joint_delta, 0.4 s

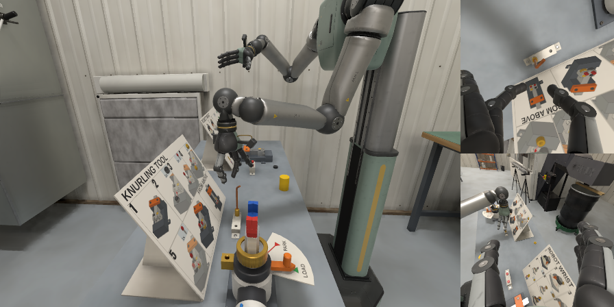R joints 21 48 -1 129 -66 2 149, 506 -121 505, 42 83 -37, 91 -37 21, 126, tips 0 -75 145, 23 74 147, 0 74 147, -23 74 147. L joints 10 -2 24 98 -31 -109 -114, 486 360 160, -2 7 -100, 49 87 5, 33, tips 0 26 144, 23 -101 130, 0 -25 147, -23 -98 133. Torso joints 919. Base. Camera 405 993 475, 11 -93 -35, -99 -11 -3

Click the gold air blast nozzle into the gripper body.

L493520458457442505437501t500499500i500498499m500500500r500496496 B500500500
